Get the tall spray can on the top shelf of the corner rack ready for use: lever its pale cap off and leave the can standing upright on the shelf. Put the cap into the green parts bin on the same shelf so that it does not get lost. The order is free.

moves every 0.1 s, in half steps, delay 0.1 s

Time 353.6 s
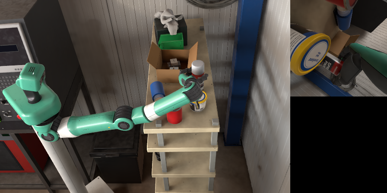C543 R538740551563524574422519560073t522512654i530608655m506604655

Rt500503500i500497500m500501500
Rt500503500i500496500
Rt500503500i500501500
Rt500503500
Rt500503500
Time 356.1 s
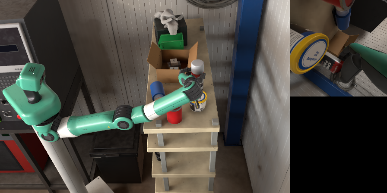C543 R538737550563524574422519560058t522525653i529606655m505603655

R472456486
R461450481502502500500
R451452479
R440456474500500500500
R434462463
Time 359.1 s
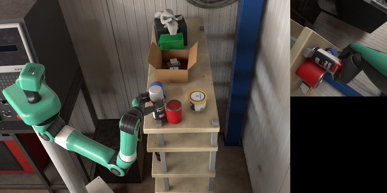C543 R483740507578523559437519576059t520524653i530605655m506603655

Rt501500500i500502500m500502500
Rt502500500i500503500m500503500
Rt501499500i500503500m500502500
Rt501494500i500506500m500505500
Rt500485500i500507500m500506500
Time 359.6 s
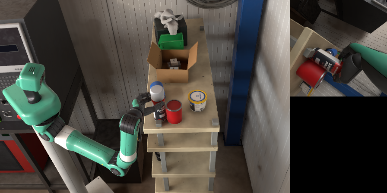C543 R483740507578523558437519576066t522521653i530609655m505606655

Rt500484500i500504500m500503500
Rt500491500i500500499m500499500
R500500500500502500500t500499500i500498500m500497500
R498498502501512492500i500497500
R497496505504522485500t500502500i500496500
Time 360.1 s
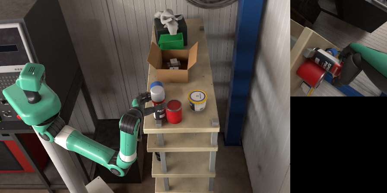C543 R483740507579523557439520577083t522507653i530613655m505608655

R495496507505528481500i500496500
R497496506505530481500i500496500
R497496506507528481500
R497496505507528481500
R497496505505528481500
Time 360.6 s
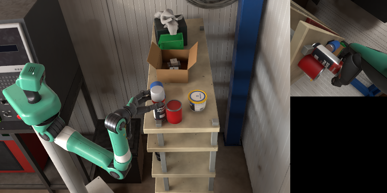C543 R483738507594505534466523591079t522508653i530608655m505608655

R497496506505528481500
R499496506505528481500
R499494506505528481500
R499496506506528483500
R499496506506526483500
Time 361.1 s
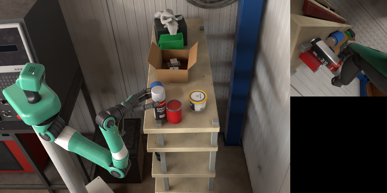C543 R483736508599487507496522598079t522508653i530608655m505608655

R501496504503516490500
R500500502501506496500i500498500
hold
R500500500t500502500i500499500m500497500
Rt500504500i500501500m500495500
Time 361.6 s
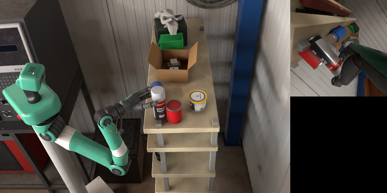C543 R482735508598480497507519598078t522509653i530608655m505607655

Rm500495500
Rt500504500m500495500
Rt499504500m500495500
Rt499504500m500500499
Rt500504500
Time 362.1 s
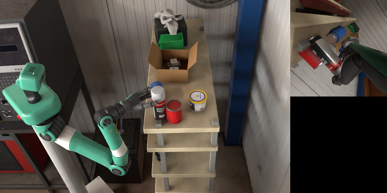C543 R483735508598480497507519598070t521514653i530609655m505601655

Rt500503500m500501500
Rt500503500
Rt500503500m501500500
Rt500503500
Rt500503500
Rt500503500
hold
Rt500503500
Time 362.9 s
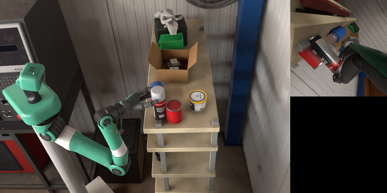C543 R483736508598480497507519598063t522523654i530609655m506603654

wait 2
Rt500498500
Rt501512498i500490500m500495499
Rt502528493i500480499m500490498
Rt503539488i500472497m500486497
hold
Rt503537488i500471496m500484497
hold
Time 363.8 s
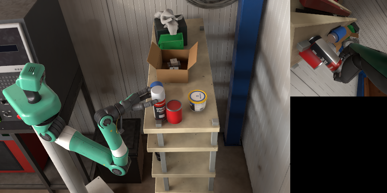C543 R483736508598480497507519598057t522526653i530607654m506602654

hold
Rt502529492i500478498m500489498
Rt501510498i500493500m500496499
R500500500t500499500i500501500m500501500
Ri500502500m500502500
Rt500499500i500502500m500502500
Rt500499500i500502500m500502500
Rt500493500i500505500m500505500
Rt500483500i500510500m500511500
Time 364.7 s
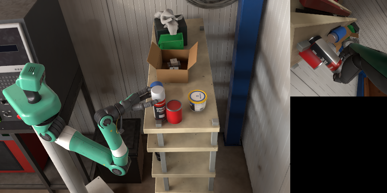C543 R483736508598480497507519598063t522523653i530610654m506605654

Rt500485500i500508500
Ri500502500m500503500
Ri500497500m500497500
R500498502i500495500m500495500
R501498504i500495500
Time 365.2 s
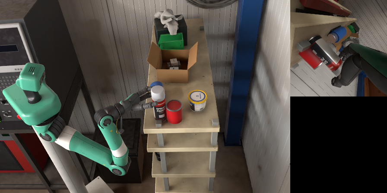C543 R483736508598480497507519598086t522507653i530616654m506612654

R501500504i500495500
R503500504i500496500
R506500501i500497500
R510500501
R508500499
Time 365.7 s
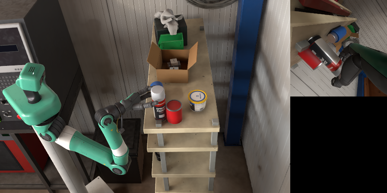C543 R483735509598480497507519598083t522507653i530610654m506610654

hold
hold
Rt500504500i500496500m500497500
Rt500506500i500494500m500495500
Ri500494500m500495500
Rt500505500i500499500m500495500
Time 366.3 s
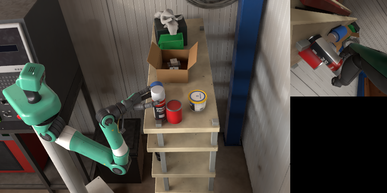C543 R484736509598480497507519598076t522510653i530607654m506607654

Rt500505500i500501500m500495500
R500500500m500495500
Rt499504500m500495500
Rt499504500m500501500
Rt500504500
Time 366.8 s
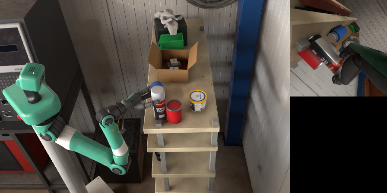C543 R484736509598480497507519598066t522516653i530606654m506600654

hold
Rt500503500
Rt500503500
Rt500505500i500494500m500498500
Rt501520497i500484500m500492499
Rt503535492i500474498m500487498
Rt503539489i500472496m500486497
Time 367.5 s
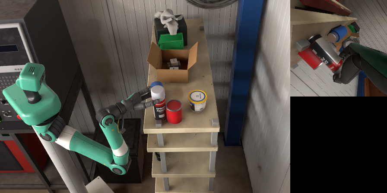C543 R484736509598480497507519598061t521521653i530605654m506602654

Rt503540489i500472496m500486497
Rm500485497
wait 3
R494494499496500501500
R486488498494500501500
R488488498490502499500
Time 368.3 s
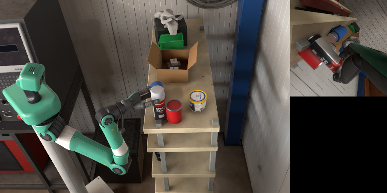C543 R484735509598480497507520598059t523522653i530604655m506600654

R494490497486502500500
R500494498484504502500
R499496496484504502500t498539488i500471496m501487497
R499496496484504500500
R499496494482504500500t494539489i501469496
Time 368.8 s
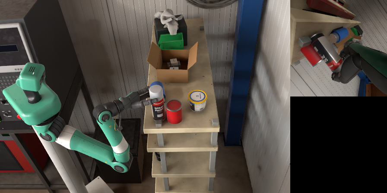C543 R482733509598480497509531595059t528523653i528606654m505599654

R499496496482504502500
R499496494482504502500t490537489
R499496492480504501500
R499494494478504501500t487536489i503466495
R499494494478504501500t485536489
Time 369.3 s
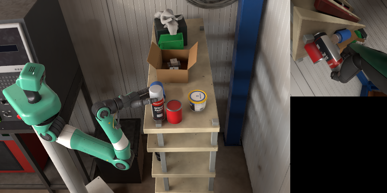C543 R482733509598480496512541591058t533525653i526608654m505599654

R497494492478504501500t482535489i504467496m502486497
R499496494482502502500t491535489i501476496m502481496
Ri501480497
hold
hold
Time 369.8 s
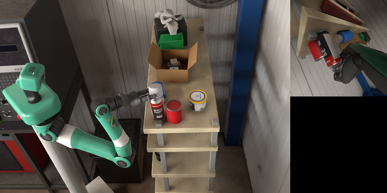C543 R482731509598479497513549586054t520526653i529598654m506604655

R500502498t496532491i501481497m501483497
R500502500t495525493i501486498m501485497
R501502504t494518496i502490499m502488498
R501502506t494511498i502495500m502490499
R501502506t497507499i502498500m501491499
R501502506t500506499i501500500m500492499
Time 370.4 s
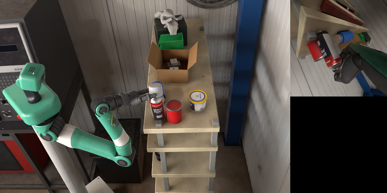C543 R482732510598479497513550586056t517525653i530599654m507604655

R499502508t502505499i500501500m500493499
R499502508t502504499i500502500
R501500508t501503500m500494499
R501498508t501503500
Rt501503500
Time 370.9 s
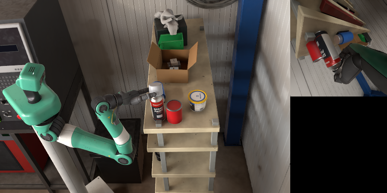C543 R482732512598480497513551585059t519522653i531602655m506603655

hold
Rt501503500
Ri499500500
hold
R500492500
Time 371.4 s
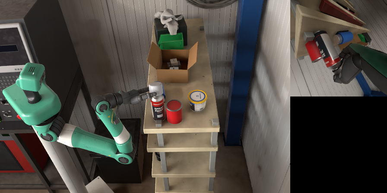C543 R482732512598480497513551585060t520521653i530602655m506602655

R500484502
R501476504
R499468504
R499462504t501503500i500498500
R501456508
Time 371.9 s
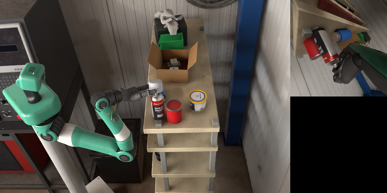C543 R482727513598480497513551585060t520521653i530602655m506602655

R510454529510502497500
R519456552520506495500
R526466569525508494500
R526480575531510494500
R525490579534512495500
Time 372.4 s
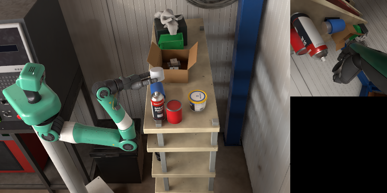C543 R486715523597479491517540590060t521521653i530601655m506602654

R521496580534512497500
R519498578535512501500
R519498580535512503500
R515496583533510508500
R513496581534510510500
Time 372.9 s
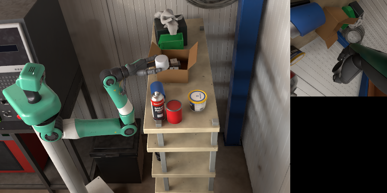C543 R492714544595485474528509596060t521521653i530601655m506602654

R513494581534510511500
R511494583532508514500
R509494582532508516500
R507494580532508516500
R505496578530508514500
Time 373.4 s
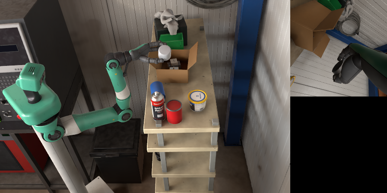C543 R496713568592510463538482591060t521521653i530601655m506602654

R502496576530508514500
R501496579530508516500
R499496579530510516500
R498498577530510514500
R498500577530510514500t501505500
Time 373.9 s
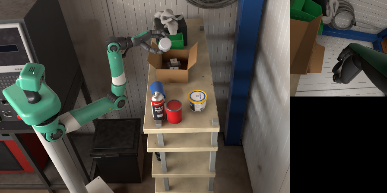C543 R496713589585535461551464578060t521521653i530601655m506602654

R496500577530510516500
R495500579530510516500
R495502579530512516500
R497504579528512516500
R496504577528512514500
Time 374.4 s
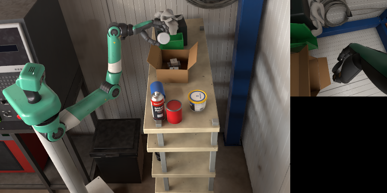C543 R495714609574557464564453561059t522521654i530601655m506602654

R494504575530512514500
R494504574530512514500
R495506569530512514500
R497506567532512514500t499504499
R497508563532512514500
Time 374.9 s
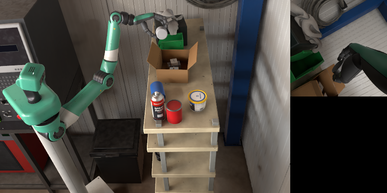C543 R493717630560575474578450538059t522521654i530601655m506602654

R498510557532512512500
R497512553532512510500
R500518546532512510500
R503526540530512510500
R510538531523510509500
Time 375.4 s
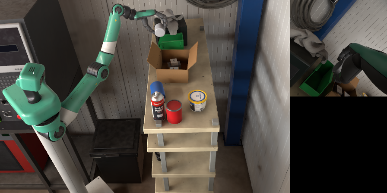C543 R491720646548587491587453512059t522521653i530601655m506602654

R515544522517508506500
R514530510510504503500
hold
hold
hold
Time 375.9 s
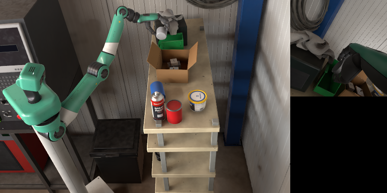C543 R493729652544590500590456500059t522521653i530601655m506602654

R500500500
R505512503
R515534508
R525554509
R531566502
R534570497
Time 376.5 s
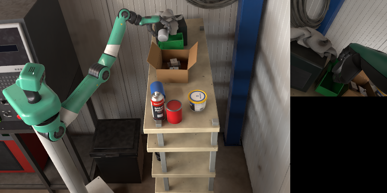C543 R496736653543590500590457500059t522521653i530601655m506602654

R536574497
R534568495
R529562494
R526552496
R520542497
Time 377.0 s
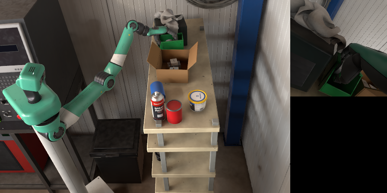C543 R506754652544590500590456500059t522521653i530601655m506602654

R514530496
R510520499
R506510499
R502506500
R502504500
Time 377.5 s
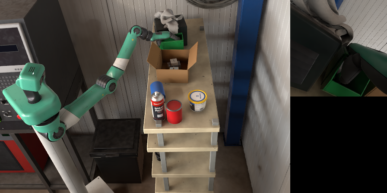C543 R509762652544590501590456500059t522522653i530601655m506602654

hold
hold
Rt500503500m500497500
Rt499498500i500501500m500499500
Rt499492500i500503500m500501500
Rt499490500i500503500m500502500
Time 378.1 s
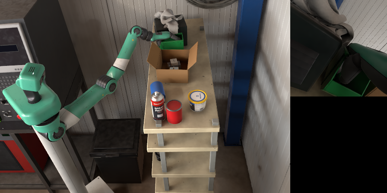C543 R510762652544590501590456500061t522520653i530601655m506602655

Rt500492500i500503500
Rt500496500
hold
hold
R494490499
R488472500
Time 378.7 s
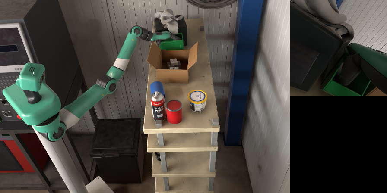C543 R510763652544590500590456500072t521512653i530605655m506604655

R478452499
R469434496
R461420495i500499500
R455408498
R454404500
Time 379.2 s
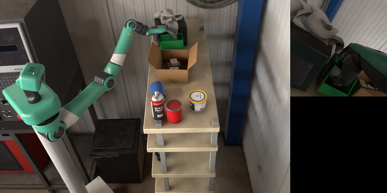C543 R503748651544590501590456500072t521511653i530605655m506604655

R453404498
R457412498
R462424499
R476446499
R490476499
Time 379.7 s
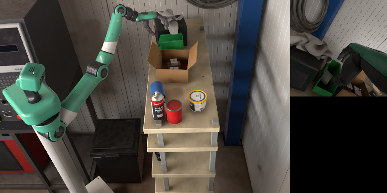C543 R491724651544590500590456500072t521511653i530604655m506604655

hold
hold
hold
hold
hold
